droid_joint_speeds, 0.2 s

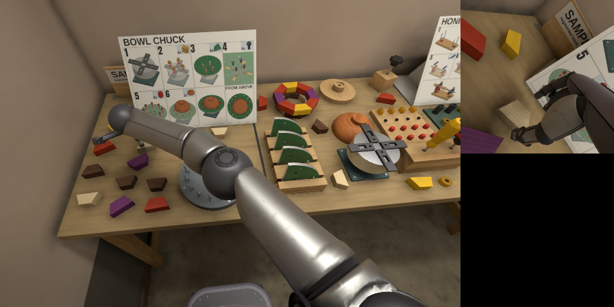R joints 82 -23 86 32 -123 -59 55, 597 228 903, 0 0 -100, 98 18 0, 36, tips 13 6 105, 12 72 106, 5 37 62, -8 34 55. Torso joints 780. Base. Head -6 54. Camera 124 -7 1442, 58 -6 -81, -10 -100 0

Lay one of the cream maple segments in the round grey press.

[-0.08, -0.03, -0.06, -0.08, -0.02, 0.09, 0.01, 0.60, 0.000, 0.017, 0.000, 0.000, -0.014, 0.000, 0.000, 0.000, 0.000, 0.000, 0.000, 0.000, 0.000, 0.000, 0.000, 0.00, 0.00, 0.00]
